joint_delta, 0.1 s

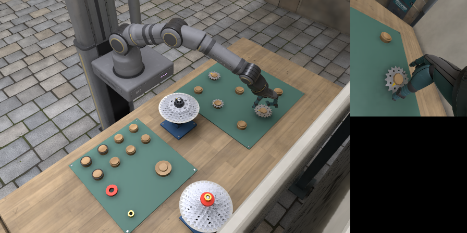R joints -18 60 3 52 22 36 -41, 640 266 48, 1 1 -100, 71 70 1, 57, tips 13 -7 104, 13 87 104, 5 38 67. Torso joints 503. Base. Camera 915 -550 892, -45 46 -77, 70 71 1

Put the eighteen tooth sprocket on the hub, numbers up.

R500500500500500500500503t500496499i499502500m500500497 B500500500
